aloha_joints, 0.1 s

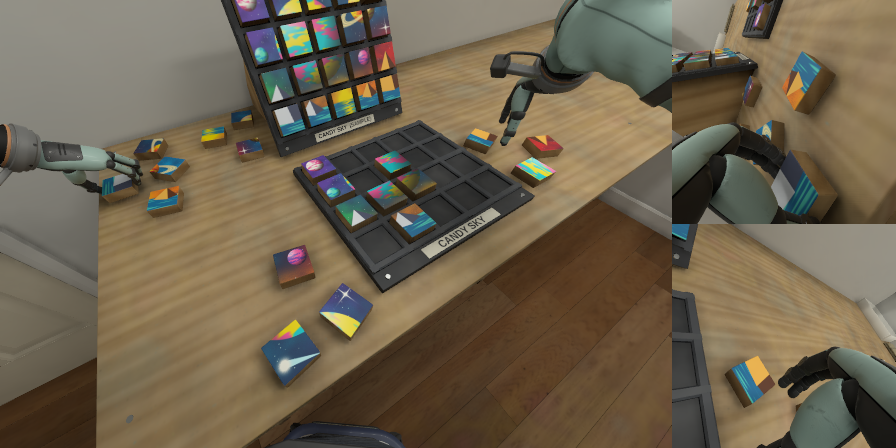R joints 100 66 -58 86 95 -105 95, 690 -267 79, -1 -1 -100, 94 -35 -1, 61, tips 12 2 104, 18 76 106, 3 76 106. L joints 53 106 -38 94 141 -54 -50, 572 451 21, 29 18 -94, -54 84 0, 45, tips 13 -9 105, 18 -66 105, 4 -67 105. Torso joints 98. Base. Head 4 32. Camera 258 8 332, 61 6 -79, 7 -100 -2
[0.929, 1.854, -0.661, 1.645, 2.456, -0.948, -0.873, 0.56, 0.013, -0.009, 0.105, 0.018, -0.066, 0.105, 0.004, -0.067, 0.105, 1.748, 1.145, -1.012, 1.503, 1.654, -1.838, 1.651, 0.76, 0.012, 0.002, 0.104, 0.018, 0.076, 0.106, 0.003, 0.076, 0.106, 0.098, 0.000, 0.000, 0.000, 0.076, 0.566]

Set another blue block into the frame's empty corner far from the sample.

[0.964, 1.868, -0.642, 1.658, 2.448, -0.994, -0.801, 0.37, 0.014, -0.026, 0.102, 0.017, -0.055, 0.104, 0.004, -0.060, 0.104, 1.776, 1.079, -1.035, 1.395, 1.626, -1.859, 1.692, 0.76, 0.013, 0.002, 0.104, 0.018, 0.076, 0.106, 0.003, 0.076, 0.106, 0.098, 0.000, 0.000, 0.000, 0.074, 0.564]
